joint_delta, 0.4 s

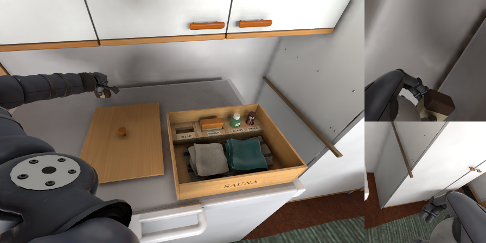R joints 90 80 -68 133 75 -84 53, 435 -294 234, 0 0 -100, 100 0 0, 32, tips 15 23 124, 24 70 125, 6 71 125, -10 40 66, -21 39 60. L joints 55 96 -81 82 27 -32 64, 432 786 69, 6 46 -88, -81 -50 -32, 24, tips 15 -25 124, 23 -63 125, 6 -65 125, -9 -40 58, -21 -41 53. Torso joints 714. Base. Head 37 45. Camera 115 53 544, 57 42 -71, 60 -80 0

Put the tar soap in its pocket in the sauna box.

R500499500501499499502501t500500500i500500500m500500500r500500500l500500500 L583515476698475300537485t502482495i499510497m500508497r499499499l500500499 B500500500
